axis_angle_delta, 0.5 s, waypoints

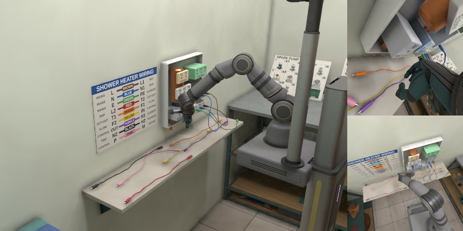R 525 70 118, -1 -8 -100, 48 -87 7, 8, tips 15 25 91, 15 54 92, 6 37 62. Base. Camera -471 1410 835, 59 -72 -37, -77 -63 1

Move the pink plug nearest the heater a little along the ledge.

position: -0.2 5.9 -4.2; rotation: -0.44 0.69 0.57 29.3; thumb: -0.1 -0.1 0.0; index: 0.0 0.0 0.0; middle: 0.0 0.0 0.0
